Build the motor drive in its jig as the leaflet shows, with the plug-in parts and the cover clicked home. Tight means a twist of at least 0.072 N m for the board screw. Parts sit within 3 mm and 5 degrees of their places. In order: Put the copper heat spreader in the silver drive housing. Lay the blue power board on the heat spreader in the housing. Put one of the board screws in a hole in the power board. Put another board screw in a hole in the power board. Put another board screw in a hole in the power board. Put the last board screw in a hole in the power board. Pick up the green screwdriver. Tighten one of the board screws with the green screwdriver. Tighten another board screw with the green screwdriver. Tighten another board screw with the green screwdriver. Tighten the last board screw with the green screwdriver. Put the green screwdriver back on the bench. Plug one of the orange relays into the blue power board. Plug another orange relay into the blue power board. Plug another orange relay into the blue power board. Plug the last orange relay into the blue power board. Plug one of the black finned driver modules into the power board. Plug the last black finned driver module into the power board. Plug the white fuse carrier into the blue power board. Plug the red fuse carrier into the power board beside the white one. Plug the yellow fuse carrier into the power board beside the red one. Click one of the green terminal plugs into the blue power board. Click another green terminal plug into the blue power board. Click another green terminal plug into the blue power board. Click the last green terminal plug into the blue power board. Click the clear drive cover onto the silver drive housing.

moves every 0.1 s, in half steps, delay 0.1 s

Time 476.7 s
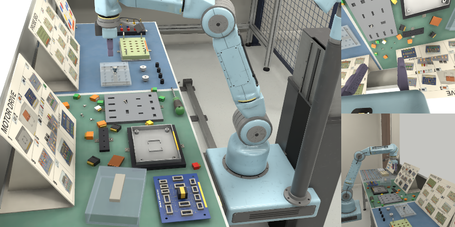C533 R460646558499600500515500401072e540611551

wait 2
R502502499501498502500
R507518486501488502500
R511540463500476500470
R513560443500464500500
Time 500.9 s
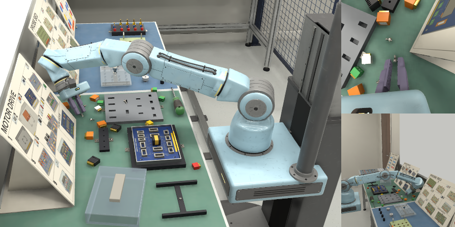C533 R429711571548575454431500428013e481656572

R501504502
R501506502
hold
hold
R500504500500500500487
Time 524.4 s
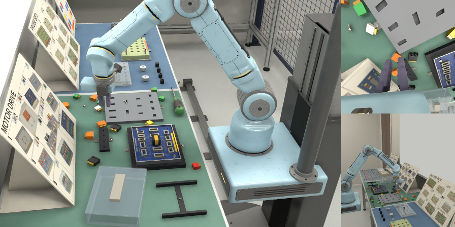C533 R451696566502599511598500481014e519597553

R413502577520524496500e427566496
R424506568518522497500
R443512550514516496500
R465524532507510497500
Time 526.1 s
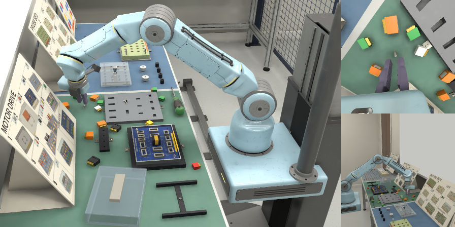C533 R431708585510596526593501462014e496620555

R500522506
R499512503
R498506501
hold
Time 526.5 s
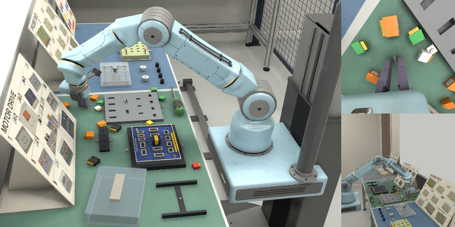C533 R431712586510596526593501462014e494622555

R500504500
hold
hold
R500502500502500499486
hold
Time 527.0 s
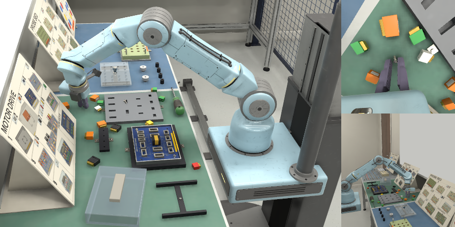C533 R431712586510596526593501462014e494622555

hold
hold
hold
hold
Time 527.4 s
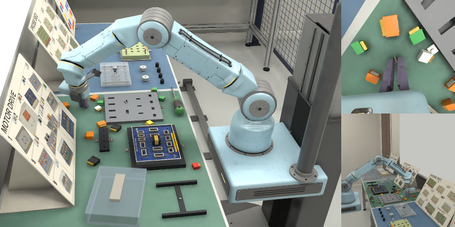C533 R431712586510596526593501462008e494622555

hold
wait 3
R500494500
R502486499
R506474498
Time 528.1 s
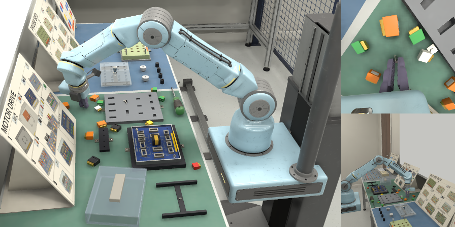C533 R431712586510596526593501462008e494622555

R515470494
R537476485500502500500
R562486472500504500500
R585492460499506498500
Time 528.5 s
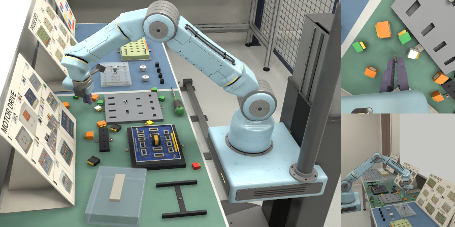C533 R437706584510596526592501461008e498617554

R600496454499506498500
R601496456500506500500
R593496459500506500500
R569500469499506498500
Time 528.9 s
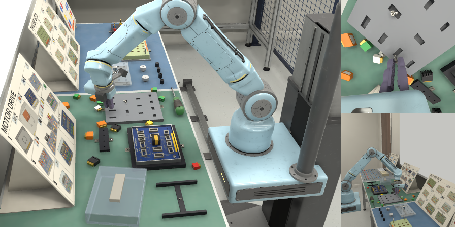C533 R458705574511596525590501457008e511604548

R542504481
R518510491
R505514496
R500514500
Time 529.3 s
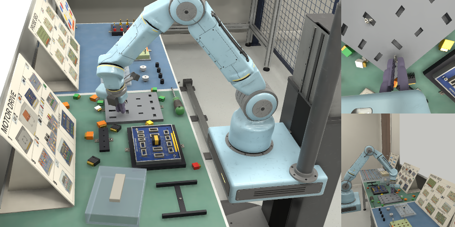C533 R466706570512596525589500455008e516600546

R498512501
R500512500
R500512500
hold
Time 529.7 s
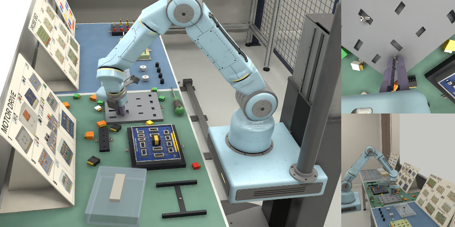C533 R466709570512596525589500455008e514601546

hold
R500502500500500500510
R500502500500500500506
hold
hold
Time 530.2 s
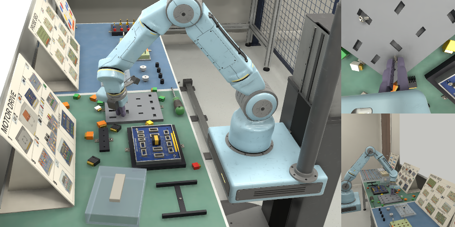C533 R466709570512596525589500455011e514601545

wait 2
R500498500
R500494500504500498500
R503494501511500495500
R503496501521500489500
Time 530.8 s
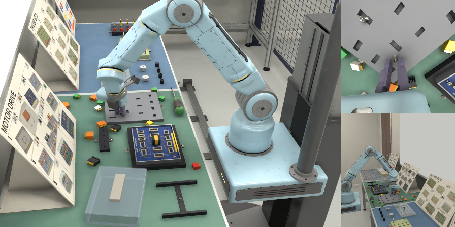C533 R466709570512596525589500455014e514601545

R503498501539500479500e475536424
R501496502556500473500
R499494498563500470500
R500492500562500472500
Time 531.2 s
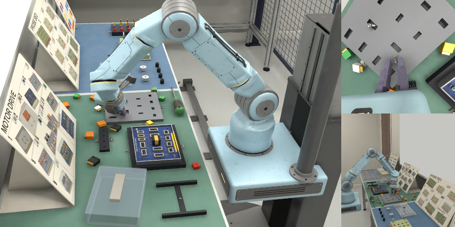C533 R467708570525583550589500455014e510608531

R500496500547498478500
R501500497533498484500
R500504500516500491500
R500506500
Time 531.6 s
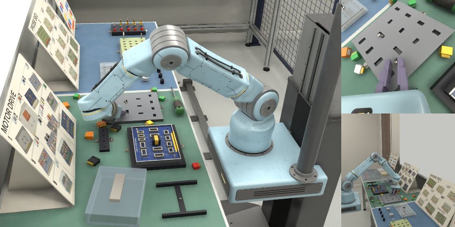C533 R467707570537555575589501455014e504622515

R501504502
hold
hold
hold
hold
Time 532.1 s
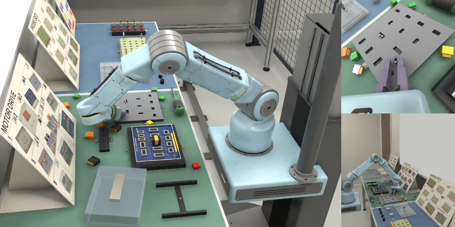C533 R467708570538553576589501455014e503623514

R500502500500498500500
hold
R500500500500496500500
R498500501500496500500
R498502501
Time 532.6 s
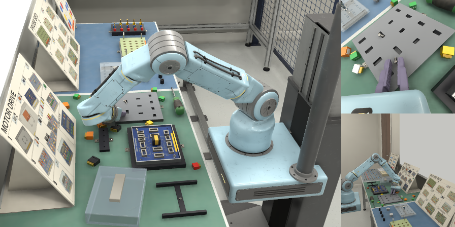C533 R467708570536553577590501457014e503623514

R500504500
hold
R500502500500500500493
R500502500500500500486
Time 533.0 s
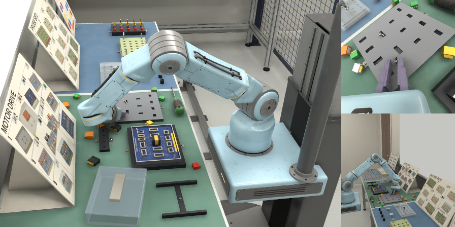C533 R466708570536553577591501458014e503623514

hold
hold
hold
hold
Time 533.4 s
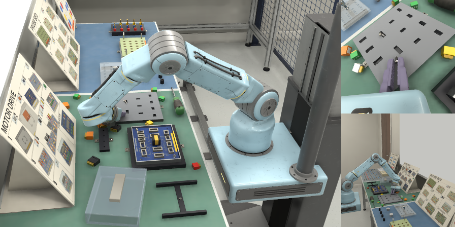C533 R466708570536553577591501458008e503624514

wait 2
R500494500
R502484499
R506472498496498502500
R510470494489492505500
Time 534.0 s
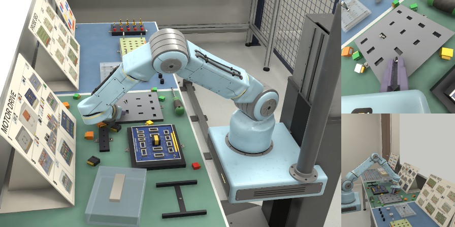C533 R467706570535553577591501458008e504622514

R527480487472482510500
R543492478454472515500
R555496471441464516500
R560498467436462513500
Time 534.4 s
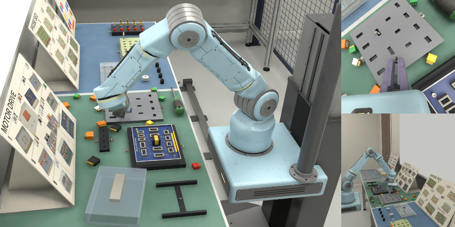C533 R472703567522570568595500470008e515607521

R560498467438464508500
R558496467441466505500
R552496470446468501500
R549494473451472496500
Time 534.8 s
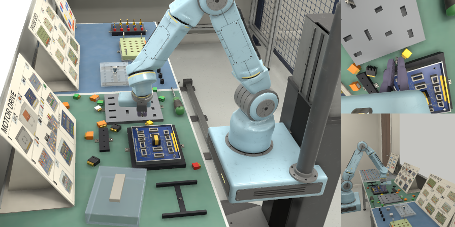C533 R486702559500596529600499501008e534590540

R546494475454474493500
R546494475455474491500
R548494476456472488500
R548494476458472487500
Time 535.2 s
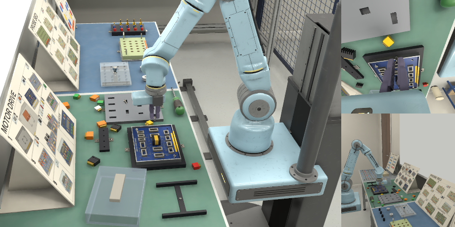C533 R497701553502600496597499523008e543585554

R542496476460476488500
R534502482467482488500
R521510489478488489500
R508518494
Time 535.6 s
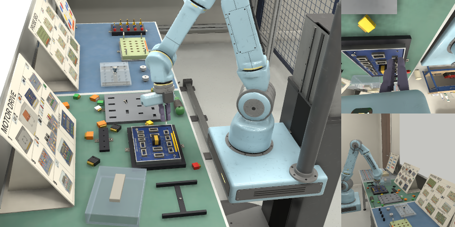C533 R505701549513595472592499539008e545584561

R502518499
R500510500
hold
hold
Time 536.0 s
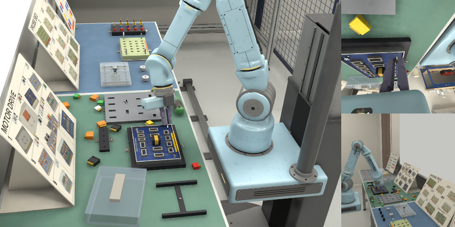C533 R506704549514594470592499540008e541586563

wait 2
R500504500498498501500
R500506500
R500506500
R500506500
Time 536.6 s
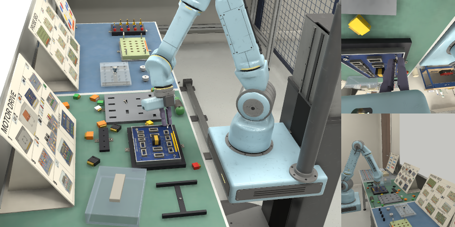C533 R506704549514594470591499541008e541586564

R498508501
R498508501
R500506500
R502504499
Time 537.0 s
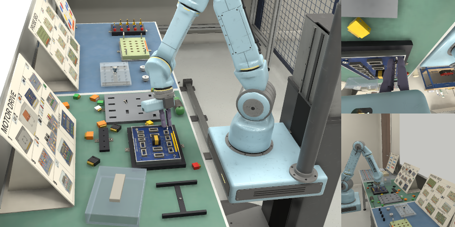C533 R506706549514594470591499541008e539587564

R500502500
hold
hold
R500500500500500500510
R500500500500500500505
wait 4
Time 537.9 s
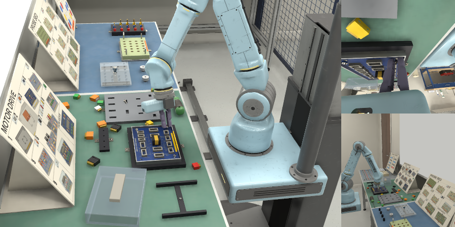C533 R506706549514594470591499541008e538587565

hold
hold
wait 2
R500492500
R498484501500502500500
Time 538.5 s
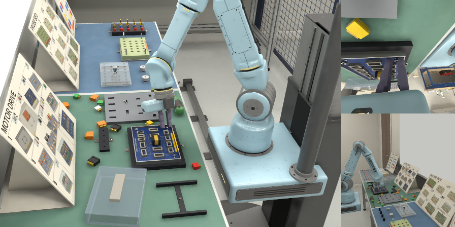C533 R506706549515594470591499541013e538587565

R495476504503506501500
R488474512505514502500
R475484523512532504500
R460494538521550504500
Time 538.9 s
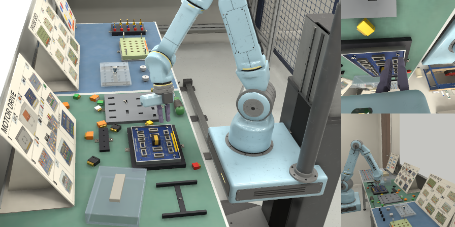C533 R504701551511595472595499533013e543585563

R450500547526560505500
R447502550527566502504
R448502552529568497500
R448502552530568494500e462512461
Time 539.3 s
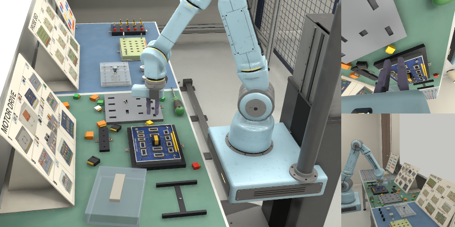C533 R493701561500599488599499486017e543585560

R449500554529570492500
R449500554529572486500
R448500556527574480500
R449502554525574477500
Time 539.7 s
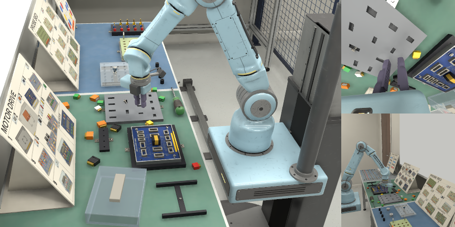C533 R484701572505600506582499442017e533589552

R451500555522574476500
R450500551519574473500
R451500548512572471500
R454500545507568471497
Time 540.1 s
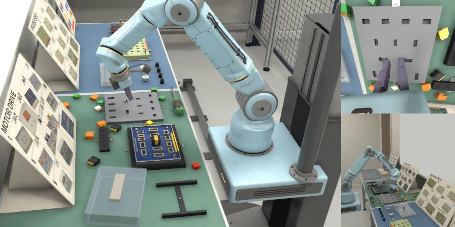C533 R471700584533594511531500405017e514601549

R461500538503558475500
R473502524499540483500
R486508514501522491500
R496516506500508496500
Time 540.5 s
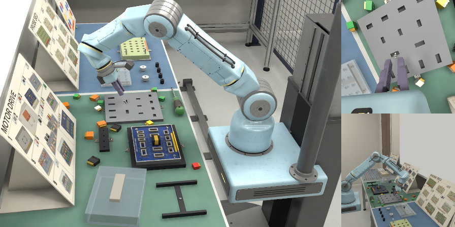C533 R464700591548588498495500400014e500615555

R500514500499502498500
hold
hold
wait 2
R501504502
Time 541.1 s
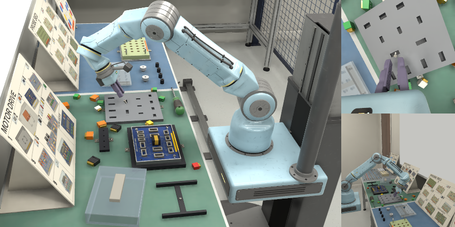C533 R464703592550587496491500400014e498617556

R504508500
R509518501
R513526499
R511524500
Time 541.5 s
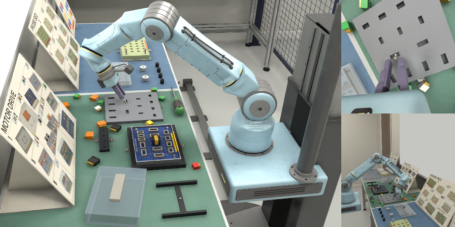C533 R465705592550587496491500400014e497618556

R507516501e495506493
R503508503
R501504502
R501502502
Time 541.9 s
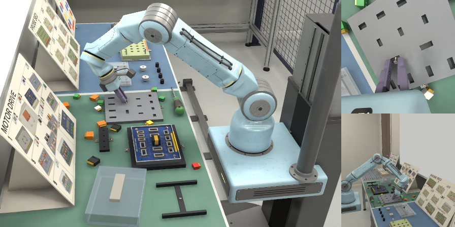C533 R467709592550587496491500400014e496619555

R500504500
R500504500
hold
R500502500500500500493
R500502500500500500493
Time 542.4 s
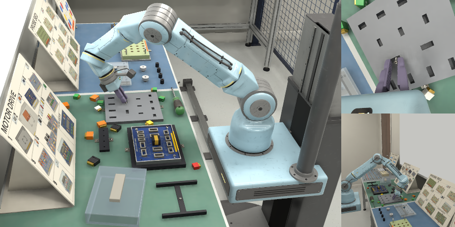C533 R467709592549587496491500400014e496619555

R500502500500500500488
hold
hold
hold
